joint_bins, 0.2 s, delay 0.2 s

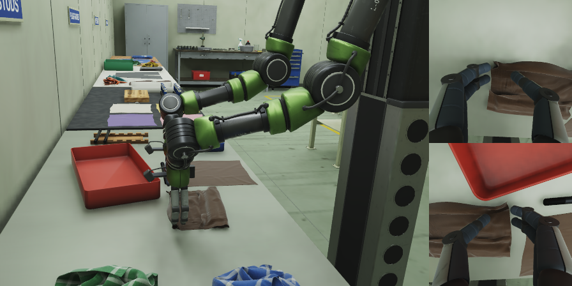R joints -2 8 67 41 -77 81, 490 -139 858, 0 0 -100, 0 -100 0, 35, tips 0 -27 146, 12 25 147, -12 26 147. L joints -12 11 63 42 -70 89, 500 61 859, 0 0 -100, 0 -100 0, 34, tips 0 26 145, 12 -25 146, -12 -25 146. Torso joints 832. Base. Camera 609 937 1316, -21 -93 -29, -98 21 4

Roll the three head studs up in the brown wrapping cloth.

128 131 119 129 133 124 70 128 128 128 128 128 128 128 128 128 128 132 117 130 134 122 70 128 128 128 128 128 128 128 128 128 128 128 128 128
